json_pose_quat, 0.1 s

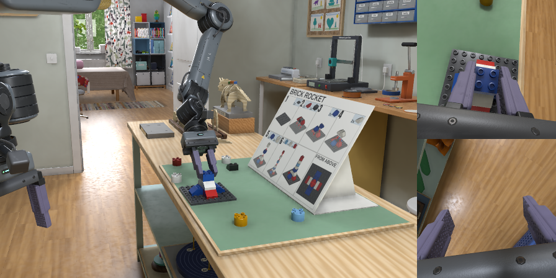R 532 -311 933, 7 10 -99, 22 -97 -8, 94. L 394 249 876, 66 -33 -67, -45 -90 0, 31. Base. Camera 1183 -525 1235, -69 68 -23, 70 71 0
{"right": {"position": [0.532, -0.311, 0.933], "rotation": [0.047, -0.992, -0.110, -0.042], "gripper": 0.094}, "left": {"position": [0.394, 0.249, 0.876], "rotation": [0.092, 0.890, -0.209, 0.395], "gripper": 0.031}, "base": [0.000, 0.000, 0.000]}

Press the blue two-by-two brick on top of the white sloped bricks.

{"left": {"position": [0.388, 0.250, 0.865], "rotation": [0.090, 0.895, -0.211, 0.383], "gripper": 0.000}}
